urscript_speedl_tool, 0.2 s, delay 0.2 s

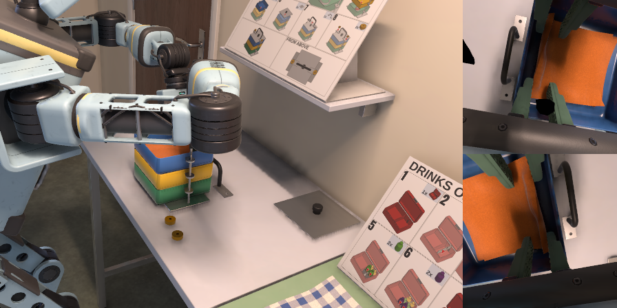R -38 568 1080, -5 100 8, 85 0 52, 22. L -85 565 1156, 19 93 -32, -85 0 -52, 22. Base. Camera 711, 4 48 88, 100 -9 0

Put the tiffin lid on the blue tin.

speedl(in_tool([-0.006, 0.001, -0.128, 0.00, 0.00, 0.00]), a=5) # right
rq_move(192) # right
speedl(in_tool([0.038, -0.013, -0.147, 0.11, -0.03, -0.19]), a=5) # left
rq_move(203) # left
set_base([0.000, 0.000, 0.00])
